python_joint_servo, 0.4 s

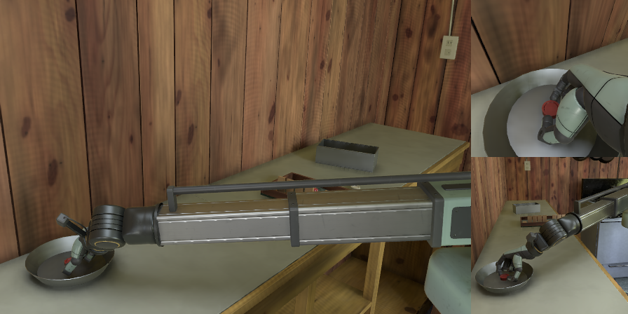R joints -81 84 225 225 -44 -56 114, 305 953 915, 6 56 -83, 100 -8 2, 17, tips 17 24 107, 18 68 108, 6 44 67, -10 41 59. Torso joints 659. Camera -621 685 1487, 94 -10 -32, -10 -99 3
arm.servo_j([-1.413, 1.459, 0.225, 0.225, -0.775, -0.974, 1.986])
arm.gripper.move(0.017)
arm.move_thumb(0.017, 0.024, 0.107)
arm.move_index(0.018, 0.068, 0.108)
arm.move_middle(0.006, 0.044, 0.067)
arm.move_ring(-0.010, 0.041, 0.059)
torso.move(0.659)

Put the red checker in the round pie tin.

arm.servo_j([-1.403, 1.489, 0.220, 0.220, -0.752, -0.980, 1.941])
arm.gripper.move(0.027)
arm.move_thumb(0.015, 0.018, 0.107)
arm.move_index(0.017, 0.076, 0.108)
arm.move_middle(0.006, 0.043, 0.071)
arm.move_ring(-0.010, 0.040, 0.063)
